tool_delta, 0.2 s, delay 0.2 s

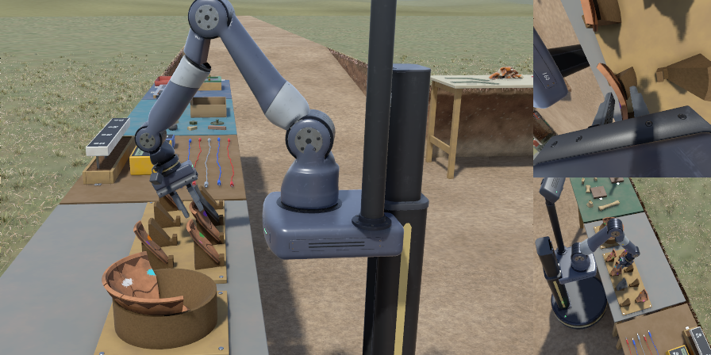R -195 526 1468, 44 90 4, -89 44 -7, 30. Base. Camera 623, 0 29 96, 100 0 0

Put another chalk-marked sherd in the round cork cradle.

R500500499500500500470 B500500500
